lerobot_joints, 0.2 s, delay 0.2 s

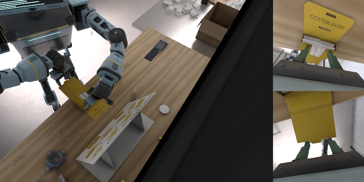R joints 126 13 -100 122 -91 78 -93, 327 4 31, -3 3 -100, 38 -93 -3, 60. L joints 125 19 -105 68 127 -88 69, 529 83 52, -45 -22 -86, 42 -91 0, 61. Torso joints 344. Base. Camera 1153 -76 1048, -45 35 -82, 51 85 8
{"right_j1.pos": 125.6, "right_j2.pos": 12.8, "right_j3.pos": -100.4, "right_j4.pos": 122.4, "right_j5.pos": -90.6, "right_j6.pos": 77.9, "right_j7.pos": -93.0, "right_grip.pos": 55, "left_j1.pos": 124.9, "left_j2.pos": 18.7, "left_j3.pos": -104.8, "left_j4.pos": 67.7, "left_j5.pos": 127.2, "left_j6.pos": -88.5, "left_j7.pos": 69.4, "left_grip.pos": 56, "t1.pos": 344.1, "forward.pos": 0.0, "left.pos": 0.0, "turn_left.pos": 0.0}

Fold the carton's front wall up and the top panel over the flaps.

{"right_j1.pos": 133.0, "right_j2.pos": 11.8, "right_j3.pos": -97.7, "right_j4.pos": 127.5, "right_j5.pos": -100.2, "right_j6.pos": 80.4, "right_j7.pos": -84.0, "right_grip.pos": 55, "left_j1.pos": 124.5, "left_j2.pos": 19.2, "left_j3.pos": -104.9, "left_j4.pos": 68.6, "left_j5.pos": 127.1, "left_j6.pos": -88.2, "left_j7.pos": 69.5, "left_grip.pos": 56, "t1.pos": 344.0, "forward.pos": 0.1, "left.pos": 0.0, "turn_left.pos": 0.0}
